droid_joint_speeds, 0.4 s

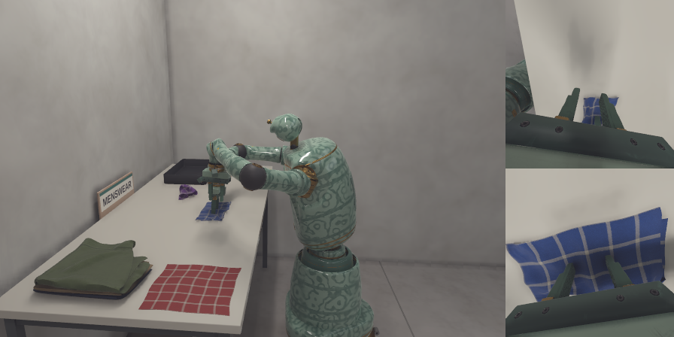R joints 115 5 -94 87 -124 104 51, 551 37 794, 9 0 -100, -3 -100 0, 57. L joints 137 54 -96 114 147 -117 0, 508 238 920, 5 -1 -100, 98 -17 5, 37. Torso joints 118. Base. Camera 252 1713 1436, 7 -97 -25, -100 -7 0

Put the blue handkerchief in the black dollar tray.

[0.00, 0.00, 0.00, 0.00, 0.00, 0.00, 0.00, 0.54, 0.00, 0.00, 0.00, 0.00, 0.00, 0.00, 0.00, 0.66, 0.000, 0.000, 0.000, 0.000]
